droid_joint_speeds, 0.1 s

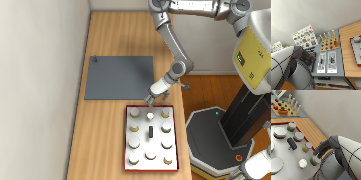R joints 84 42 -100 129 35 -77 110, 545 -12 176, 0 1 -100, 99 15 0, 63, tips 12 11 134, 26 90 136, 7 91 136, -11 43 71. L joints 66 131 -65 133 -91 52 -133, 384 449 362, 0 0 -100, -95 -30 0, 104, tips 9 10 133, 25 -112 135, 6 -113 135, -11 -113 131. Torso joints 792. Base. Camera 809 595 1268, -13 -54 -83, -97 24 0

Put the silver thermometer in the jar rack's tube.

[0.00, 0.00, 0.00, 0.00, 0.00, 0.00, 0.00, 0.39, 0.000, 0.000, 0.000, 0.000, 0.000, 0.000, 0.000, 0.000, 0.000, 0.000, 0.000, 0.000, 0.00, 0.00, 0.00, 0.00, 0.00, 0.00, 0.00, 0.00, 0.000, 0.000, 0.000, 0.000, 0.000, 0.000, 0.000, 0.000, 0.000, 0.000, 0.000, 0.000, 0.000, 0.000, 0.000, 0.00]
